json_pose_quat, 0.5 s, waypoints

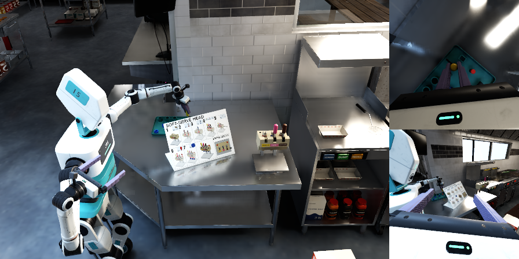R 274 -287 443, 43 90 -7, 87 -43 -23, 128. L 485 737 102, 23 29 -93, 78 -63 0, 20. Base. Camera 778 -1381 1397, -10 82 -56, 100 9 -4
{"right": {"position": [0.274, -0.287, 0.443], "rotation": [0.427, -0.659, -0.317, -0.532], "gripper": 0.128}, "left": {"position": [0.485, 0.737, 0.102], "rotation": [0.084, -0.885, -0.424, -0.172], "gripper": 0.020}, "base": [0.000, 0.000, 0.000]}

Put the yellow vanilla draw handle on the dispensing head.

{"left": {"position": [0.486, 0.731, 0.158], "rotation": [0.083, -0.886, -0.422, -0.172], "gripper": 0.000}}
